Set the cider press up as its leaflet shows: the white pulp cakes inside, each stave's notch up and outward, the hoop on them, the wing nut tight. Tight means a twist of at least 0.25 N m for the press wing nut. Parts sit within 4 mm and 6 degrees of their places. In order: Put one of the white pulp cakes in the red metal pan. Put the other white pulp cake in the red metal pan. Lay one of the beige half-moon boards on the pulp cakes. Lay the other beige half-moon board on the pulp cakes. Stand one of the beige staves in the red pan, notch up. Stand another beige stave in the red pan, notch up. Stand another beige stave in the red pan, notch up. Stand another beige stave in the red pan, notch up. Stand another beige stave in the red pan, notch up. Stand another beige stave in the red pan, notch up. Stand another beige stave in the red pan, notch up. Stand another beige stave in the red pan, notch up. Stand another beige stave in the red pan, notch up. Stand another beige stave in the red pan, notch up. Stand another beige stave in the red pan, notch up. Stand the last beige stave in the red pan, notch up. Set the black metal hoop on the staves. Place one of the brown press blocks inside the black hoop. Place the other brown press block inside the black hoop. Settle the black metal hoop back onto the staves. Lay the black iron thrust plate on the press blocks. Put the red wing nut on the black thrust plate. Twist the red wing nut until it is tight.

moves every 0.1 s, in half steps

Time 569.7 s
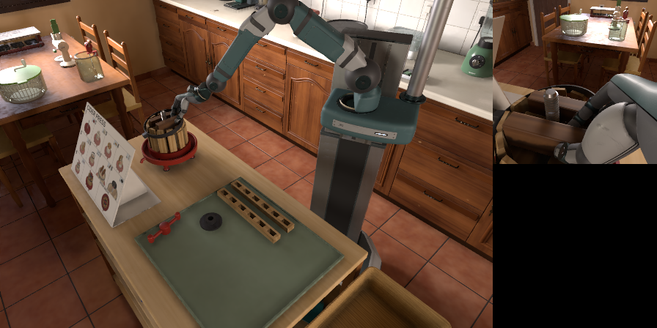C539 R427675541451578462440501580009t515530624i515564625m507545563e529569527

R500510500
R502510498
hold
R500500500
hold
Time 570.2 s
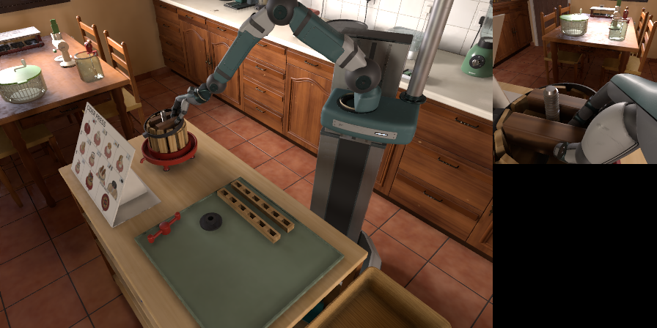C539 R427675541451578462440501580009t516530624i515564625m507545563e528570527

hold
hold
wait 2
R502500498t500509498i501491498
Rt500501500i500498500
Rt500498500i500502500
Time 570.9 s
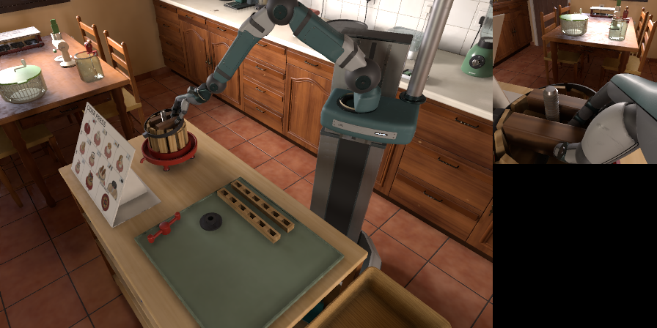C539 R427675542451578462440501580011t516529625i515565626m507545563e529570527

Rt500496500i500503500
Rt500495500i500504500
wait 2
Rt499497500
hold
Rt498497500
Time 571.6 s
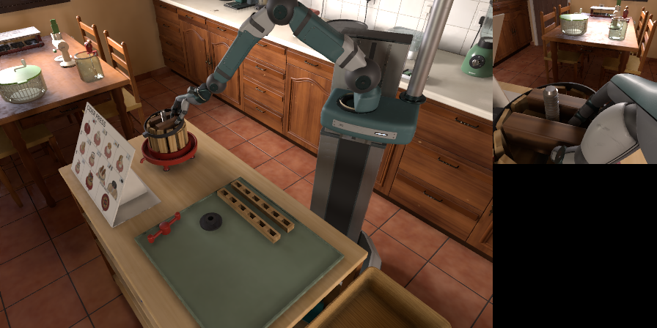C539 R427675541451578462440501580017t516525624i515569626m507545563e529570527

hold
hold
R500494500
R500478500t498498500
R502464500
R502458500t500501500m500499503
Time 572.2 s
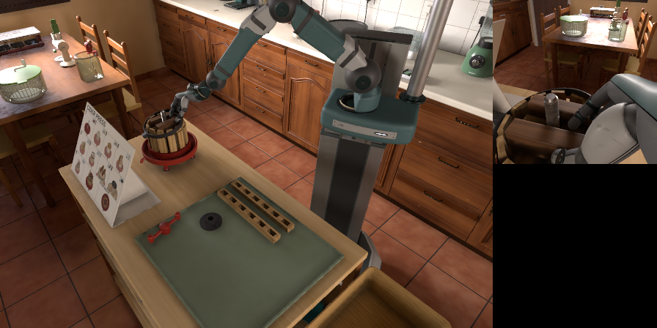C539 R427671542451578462440501580019t515523624i515569626m507545563e530567526

R500466500m500499507
R498482500m500498507
Rm500500503
Rm500500502
Ri500500499m500500502
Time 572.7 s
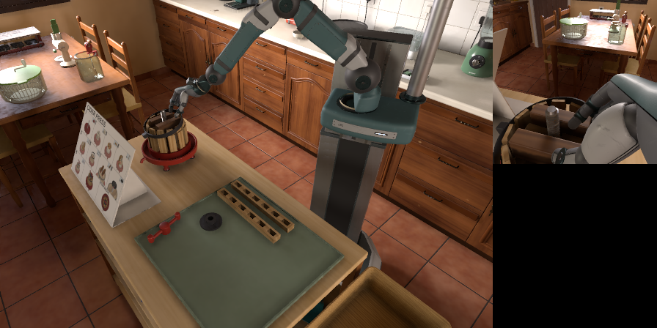C539 R427667542451578462440501580017t515524624i515569626m507543570e532565526

R503498505500500498500m500499503
R508498518505498495500m500500502
R515498536510496490500m500500502
R525498555514494483500
R528496561514494481500m499501502
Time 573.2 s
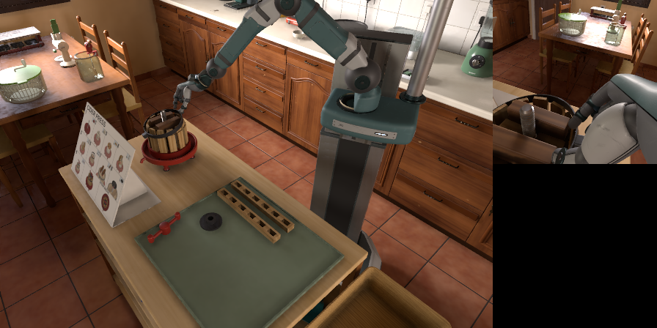C539 R431667551460585467438501578017t515524624i515569625m507542573e534563529

R524498550512494484500
R517500534508494490500m500501501
hold
R503500507
R502500502500500500500
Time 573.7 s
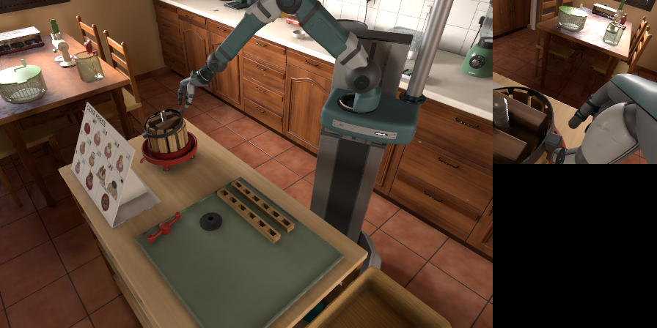C539 R435667557466589471435501576018t515524624i515570625m507543574e536563531

hold
R500502500
R497506497
R495512495
R495516493
R495516495
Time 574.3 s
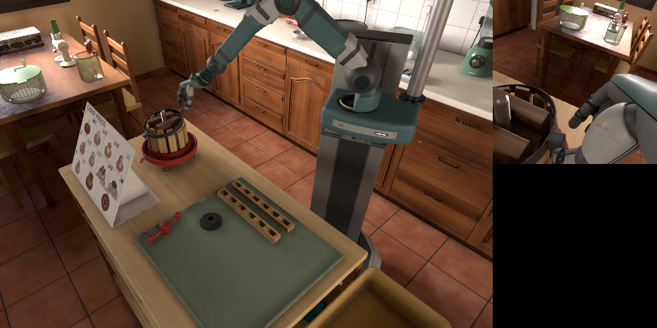C539 R434669556466589470435501576018t515524624i515570625m507543574e534564531

R495514495500500502500
R495512495
R497510497500498500500
R497506497
R498502498500500500500
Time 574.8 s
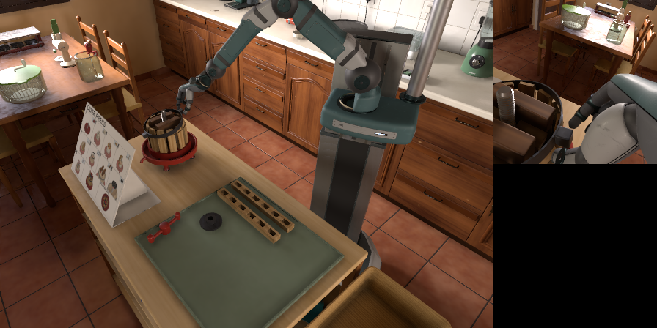C539 R432672555466589470435501576018t515524624i515570625m507543574e533566531

R500500500
hold
hold
Rt500505500i500496500
hold
Rt500505500i500496500
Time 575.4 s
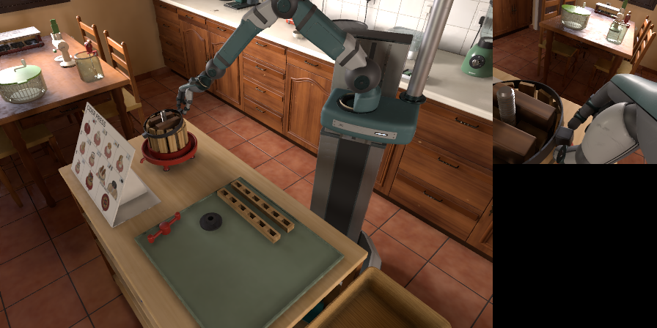C539 R432672555466589470435501576012t515528624i515567625m507543574e533566531

Rt500505500i500496500
Rt500504500i500496500
Rt500504500i500496500
Rt500504500i500496500
Rt500505500i500496500
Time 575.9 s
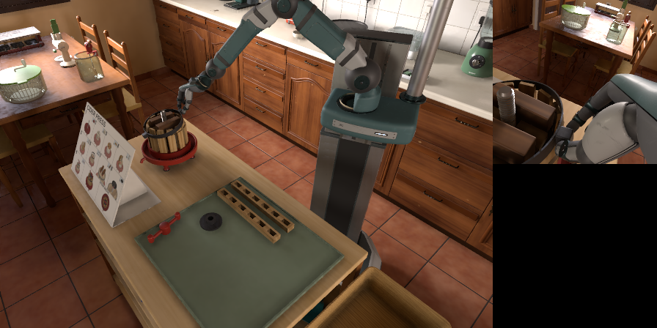C539 R432672555466589470435501576005t515533625i515562626m507543574e533566531

Rt500503499i500497499
Rt501514495i502487495m500500498
Rt502524490i504477490m500500497
Rt503528487i505473487m500500497
Ri505474488m500500497
Rt503527488i505473488m500500497
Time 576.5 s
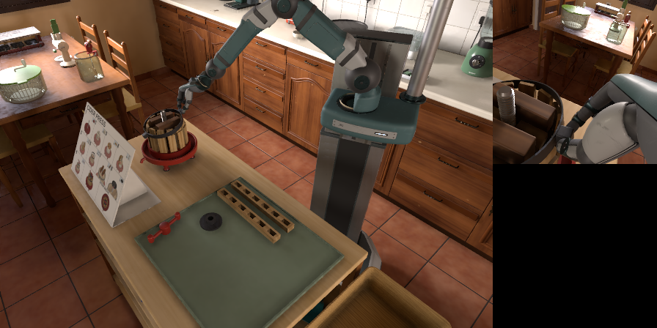C539 R432672555466589470435501576001t515536624i516560625m507544570e533566532

Rm500500497
Rm500500497
hold
Rm500500497
hold
R500498498t503527488m500500497
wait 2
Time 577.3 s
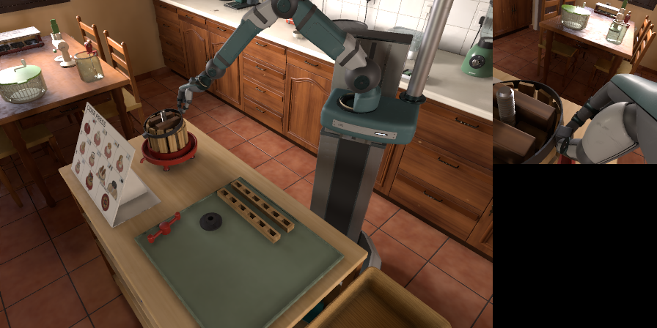C539 R433672555466589470435501576002t516536624i516560625m507544564e533566532

R500502498m500501498
R502502498
R502504498
R502504500
R502506500500502500500
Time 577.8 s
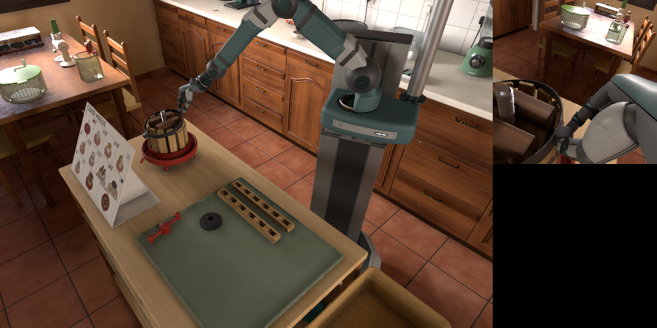C539 R433672555466589470435500576002t516536624i516560625m507545562e533566532

R502508500
hold
hold
R500508498500500500500
hold
R499510496
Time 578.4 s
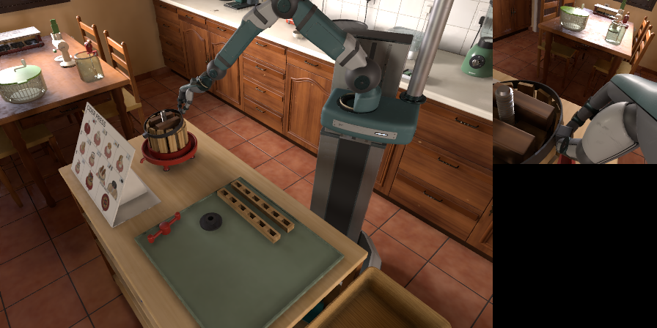C539 R433673555465589470435500576002t516536624i516560625m507545562e533566532

hold
R500512498
R502514498
R502514498
R500516498498500498500
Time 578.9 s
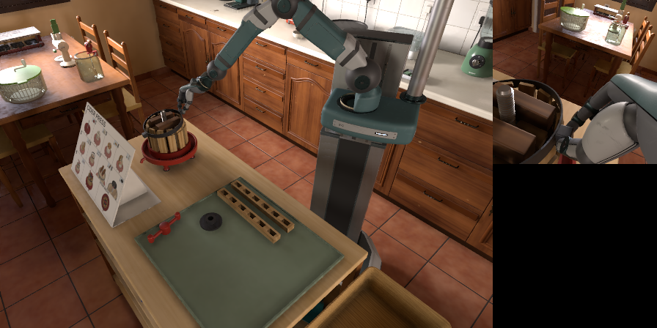C539 R433673555464588470435500576002t516536624i517560625m507545562e532567532

hold
hold
hold
R502514500
R502516500
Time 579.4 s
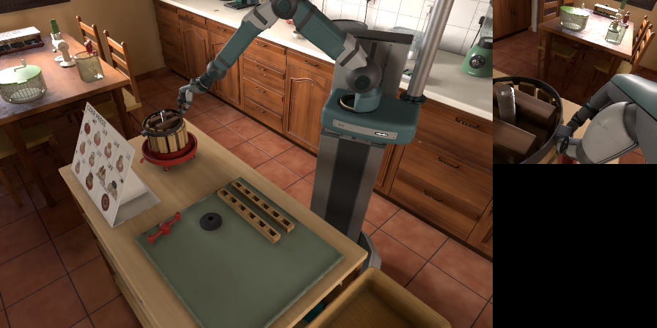C539 R433673555464588470435500576002t516536624i517560625m507545562e532567532

R502518500
R504518501
R506516501
R505516503501500496500
R505514503
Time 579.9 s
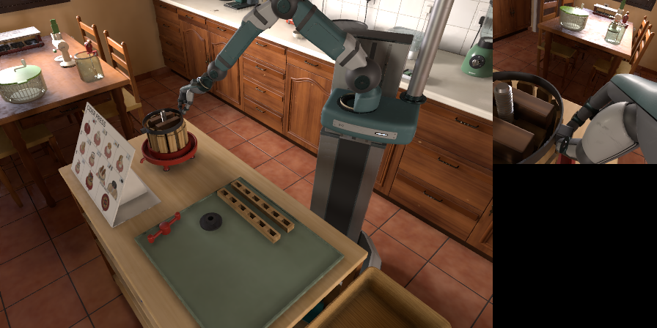C539 R433673556464589470435500576002t516536624i517560625m507545562e532567532

R507516504
R507514504
R507514504
hold
hold
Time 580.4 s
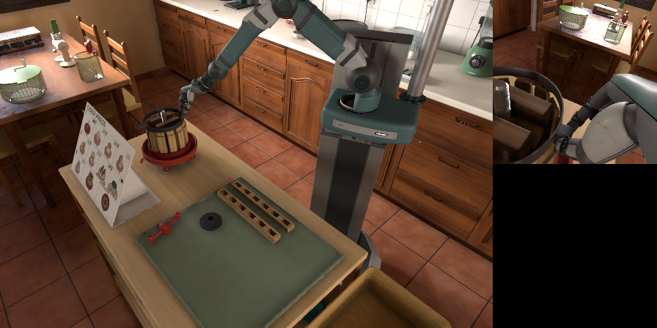C539 R434674556465589471435500576002t517536624i517560625m507545562e533566532

hold
R504510501
R504508501
R504506501
R504506501
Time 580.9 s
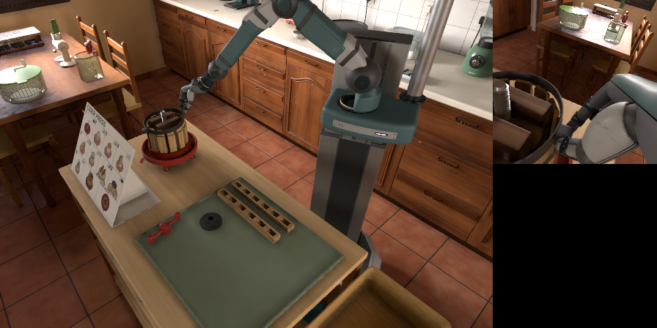C539 R434674556465589470435500576002t517536624i517560625m507545562e533566532

R502500502
R502492500
R502492500
R500494500
R500496500
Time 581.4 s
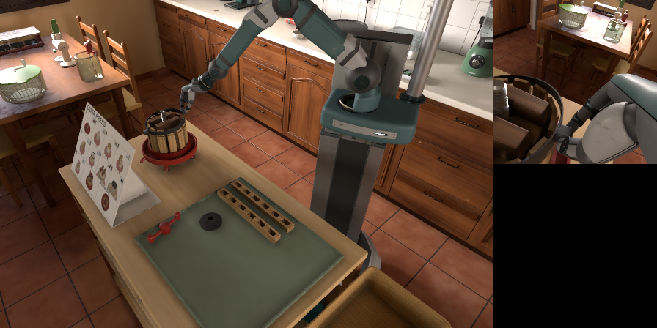C539 R435673557466589470435501576002t516536624i516560625m507545562e533566532

hold
hold
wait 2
R500502500
R500506498
R500508498t503526489i505472487
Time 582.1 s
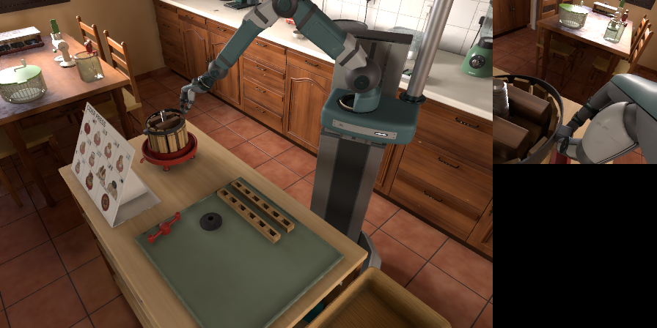C539 R435674556466589470435501576002t516536624i516560625m507545562e533566532

R500510500
R500510500
R500510500
R500510500
R500510500
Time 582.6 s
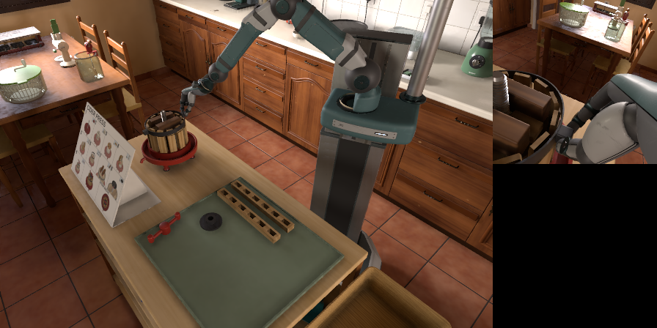C539 R435677556466589470435501576002t516535624i516560625m507545562e532568533

R500510500
R500510500
R502508500
R502506500
R502504500
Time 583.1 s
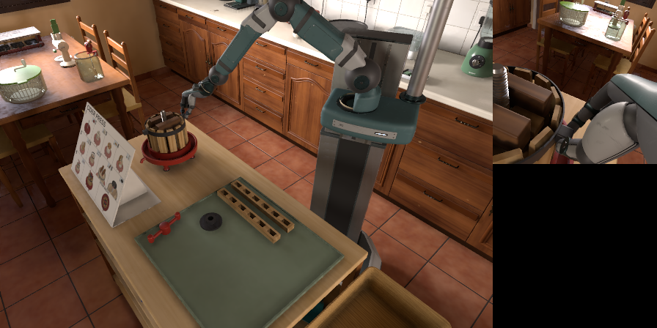C539 R435679556466589470435500576002t516535624i516560625m507545562e531569533

hold
hold
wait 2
R502502502
R502504502
hold
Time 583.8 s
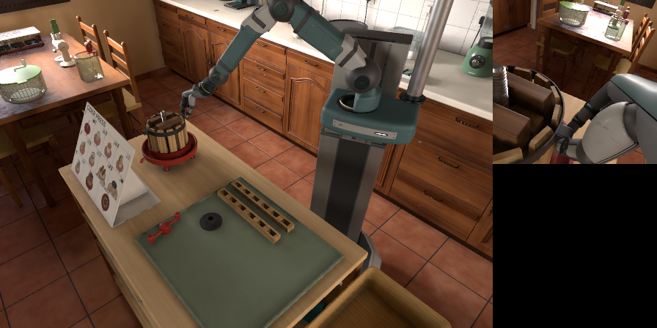C539 R435679556465589470435500576002t516535624i516560625m507545562e531569533

hold
R500500500500500500500
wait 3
Rt501517494i503483493
Rt500503499i500497499
Rt500498500i500502500
Rt500496500i500503500
Rt500492500i500507500m500500502
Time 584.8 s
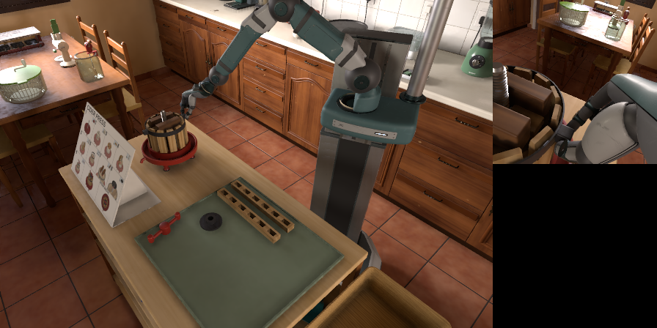C539 R435679556465589470435500576007t516532624i516563625m507545562e531569533

Rt500492500i500508500
Rt500495500i500504500m500500505
Rm500500506
R502496500m499500506
R503488503t499500500m499500505
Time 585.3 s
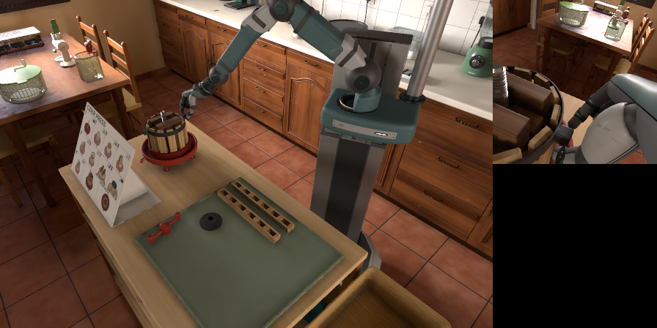C539 R435679556465589470435500576016t516525624i516568625m506545570e531569533

R507478508500502498500m500499504
R510466510m500499504
R510462508500502500500m500500502
R509466506m500500501
R507478504
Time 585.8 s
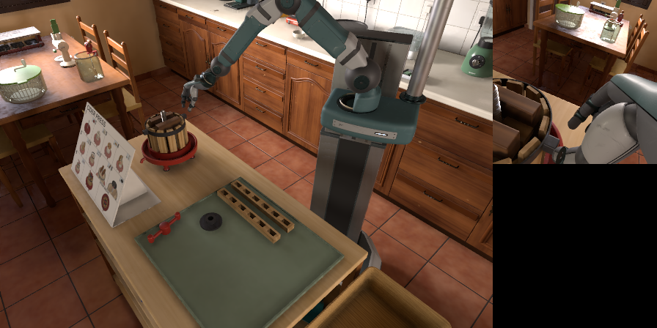C539 R437670559465589471437500577016t515525624i516568625m506544574e535563533

R503488503
hold
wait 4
R498498500
hold
hold
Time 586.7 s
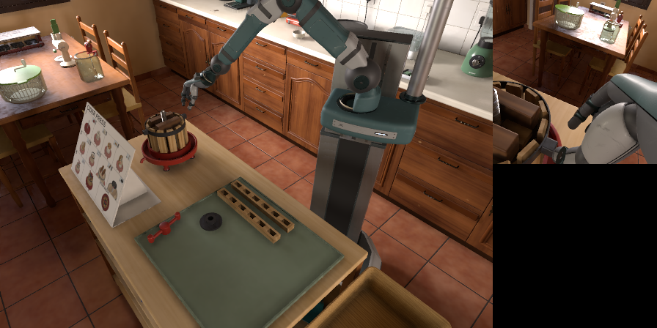C539 R437669559465589471437501577016t515525624i516568625m506544574e536562532

hold
Rt500498501i500504502m500500503
Rt500488502i500515503m499502517
Rt500475502i501523502m498521540
Rt501472500i502529498m497544546
Rt500474496i505523496m498554532
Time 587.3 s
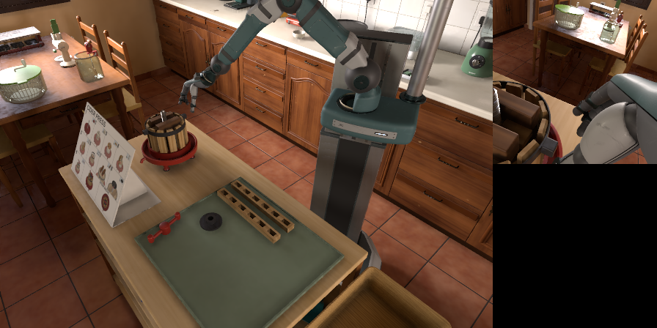C539 R437669559465589471437501577071t515499626i517597627m504573621e536562532

Rm500541511
Rm501524500
Rt500497499
Ri501501500
hold
Rt500502501i500499500m500498500
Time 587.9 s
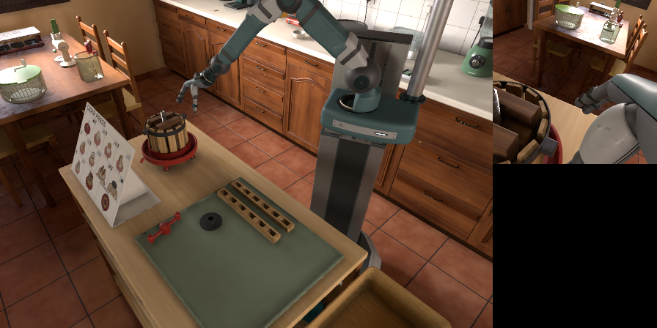C539 R437669559465589471437500577096t515488623i521606624m504606625e536562532

R507500487500498498500t500517501i500487501m500487500
R516500467502492498500i500485501
R527500434505484497500t500513500i500487500m500488500
R540498400506476493500t500511500i500488500m500488500
R541498376508468490500t500507500i500488500m500488500
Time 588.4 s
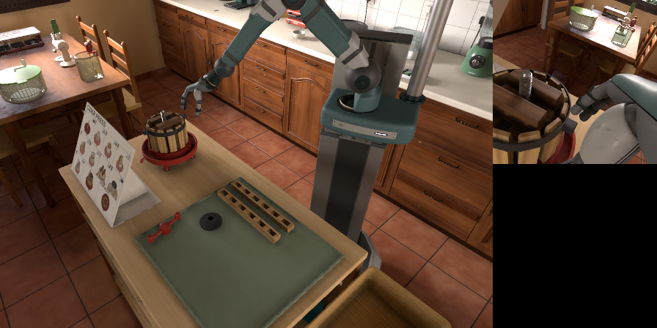C539 R443669545471591471428500570068t515506624i521588625m504590625e539558527

R534498364510462490500t500507500i500494500m500489500
R523500356512458490500t500505500i500495500m500495500
R516500352514454491500m500496500
R518500350514452493500t500501500m500499500
R527500350516452493500t501508499i500494499m500497499
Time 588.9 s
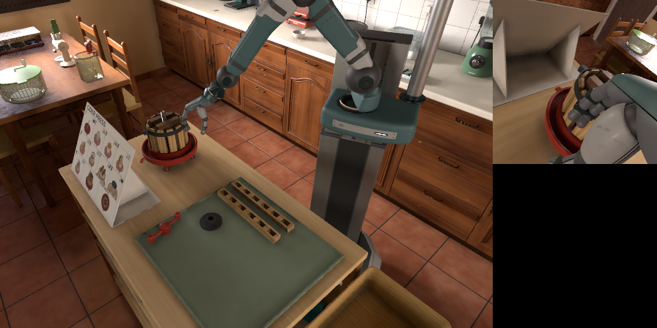C539 R451669508490596475407500536050t515514624i521578625m504579625e542553513

R530506355515452495500t500503500i500498500m500499500
R530518361515452497500t500507500i500496500m500497500
R529542369513456497500t500497501i500503501m500501501
R523568376513458499500t500497500i500503500
R520586381512458501500t500496500
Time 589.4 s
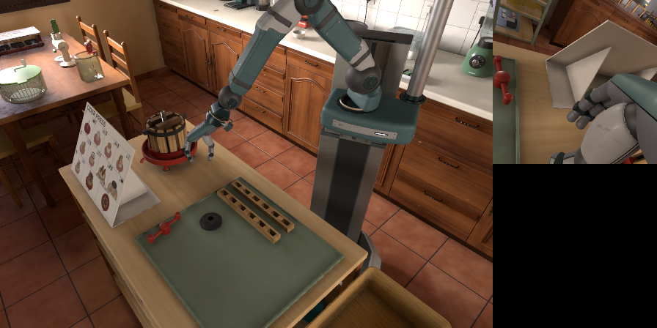C539 R459678474501599488400500494046t515517625i521577626m504578626e540557498

R519596385512460503500
R522598390509462504500
R527594395509464504500
R525578413507470504500
R520556439505480503500
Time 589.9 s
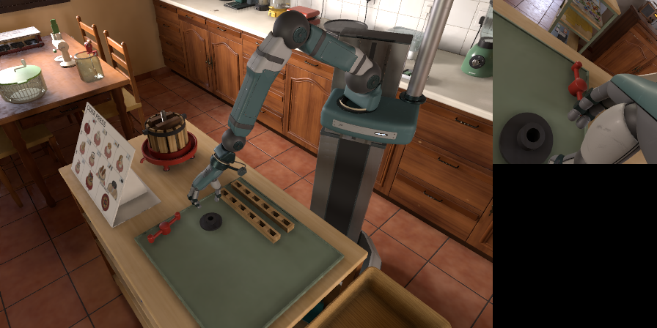C539 R465702448501600499408500461048t515516624i521578625m504579626e530574482

R512532464502488502500
hold
hold
R500500498500500500500
hold
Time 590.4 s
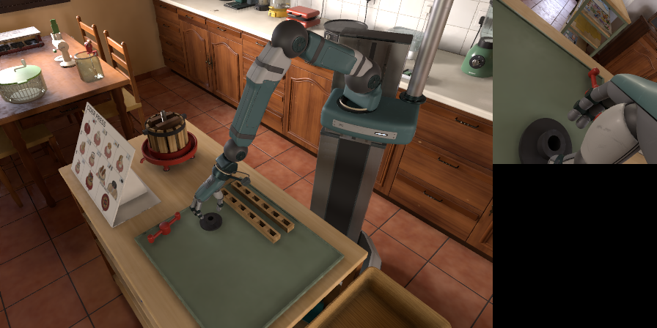C539 R466707444500600500410500456048t515516624i521578625m504579626e529577479

R500510498
R500524500
R500534500
R500538500
R500528500
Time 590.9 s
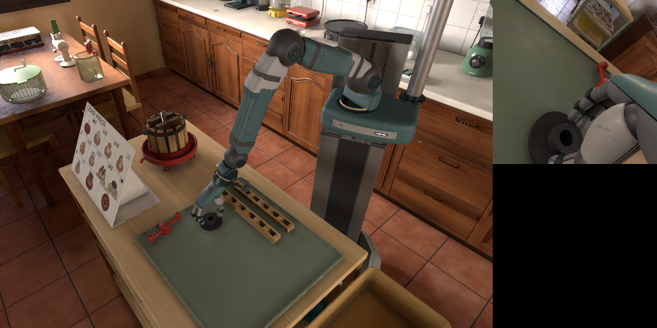C539 R466714444500600500410500456048t515516624i521578625m504579626e527582477

R500512500
hold
Rt500502500i500499500m500498500
Rt500506500i500495500m500495500
Rm500495500
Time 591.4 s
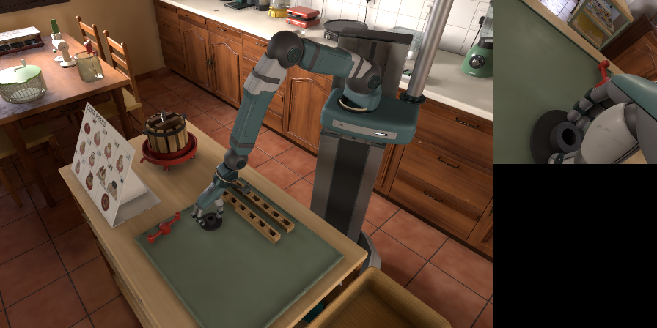C539 R466715443500600500410500456042t515519624i521575625m504576625e526584477

Rt500505500i500495500m500495500
Rt500504500i500495500m500495500
Rt500504500m500495500
Rt500504500i500495500m500495500
Rt500504500i500496500m500495500
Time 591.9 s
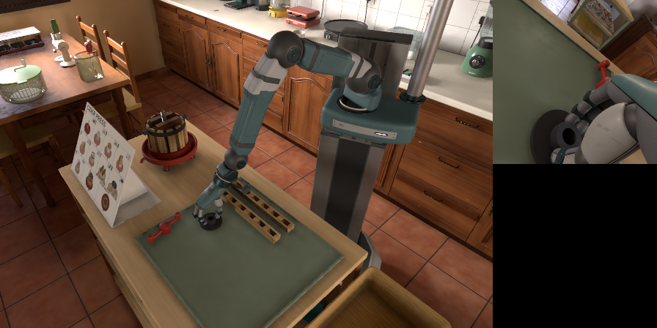C539 R466715444500600500410500456030t515524625i521569625m505568625e526584477

Rt500499500i500501500m500495500
Rt500501500i500499500m500499500
Rt501511498i500493499m500498499
Rt501520495i500488497m500495498
Rt501518495
Rt501518495i499488497m500493498
hold
Rt502518495i499487497
Rt502519495
Rt502520494
R500494500
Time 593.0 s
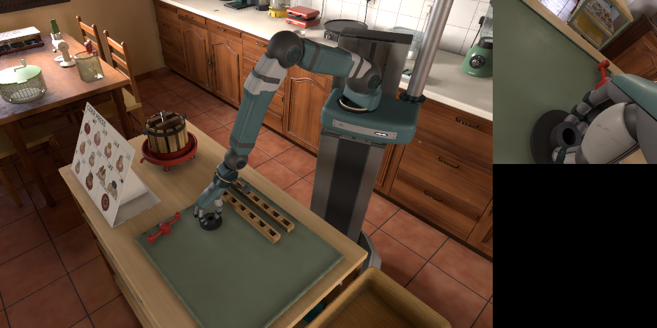C539 R466715444500600500410500456026t515526624i521568626m504566625e526584477

R500482500t502521494i499486496
R495462503t502522493i499485495m500493497
R492438508500502500500t503524493i499483495m500492497
R481416520500506500500
R466402532500508500500
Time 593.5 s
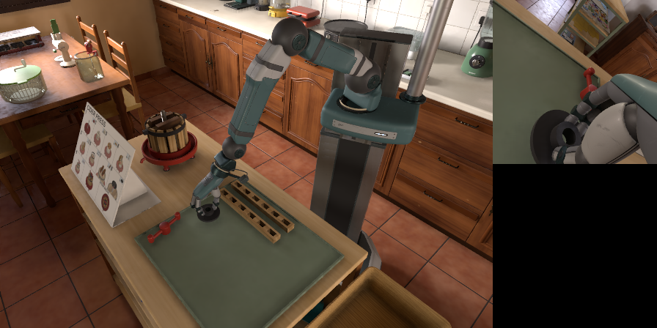C539 R464702446500600500409500458026t515526624i521568626m504566625e530574481

R456394544500510500500t502524492
R450388552500512500500
R448386560500514500500
R447386562500514500500
R447390564500514500500
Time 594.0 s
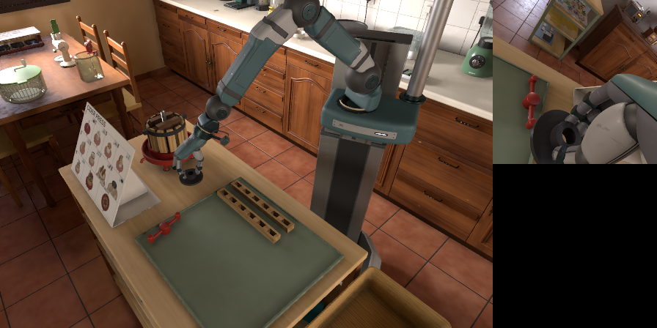C539 R451672459500600500405500469026t515526624i521568626m503566625e538559492

R448396569500514500500
R446414578500516500500
R443438592500518500500
R440466604500520500500
R438488613500520500500
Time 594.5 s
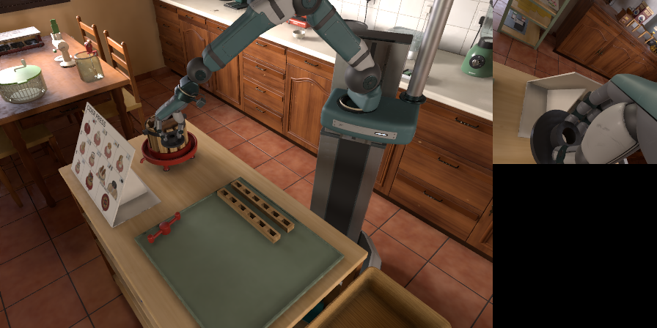C539 R436653482500600500401500485026t515526624i521568626m503566625e539556502

R442498623502520500500
R448498628500522500500
R453498633500522502500
R458498636502522502500
R464500635502520500500
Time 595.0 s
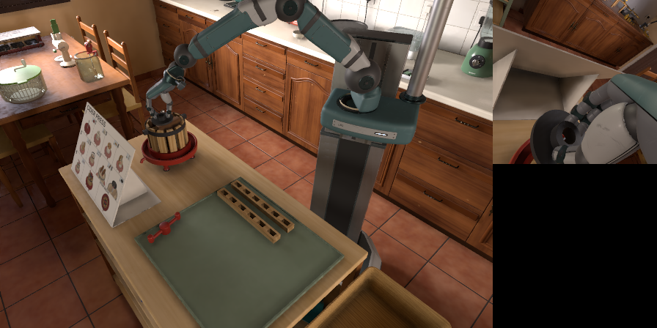C539 R422653516500600500400500505026t515526624i521568626m503566625e531564514

R469500630500520500500
R478506608500516502500t501523493
R489514577502512502500
R496518544
R498518518
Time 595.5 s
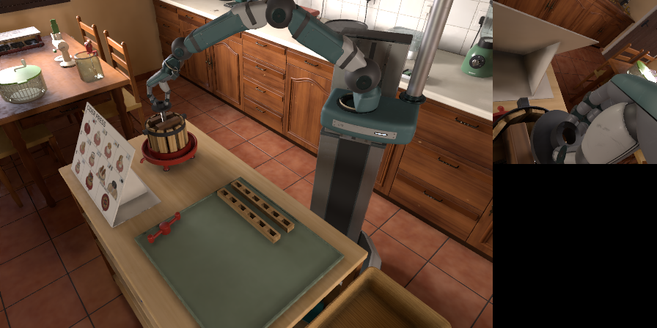C539 R416656541500600500402500518026t515526624i521568626m503566625e527571524

R499514504
hold
R502498500
hold
hold
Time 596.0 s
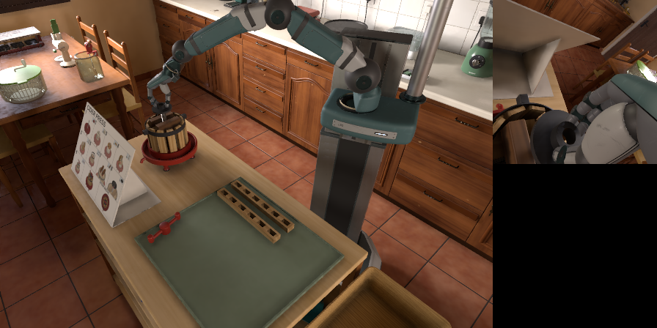C539 R416658541500600500402500518026t515526624i521568626m503566625e526572524

R502500500500502500500
R504504501498504502500
R504506501
R502508500500502502500
R500510500
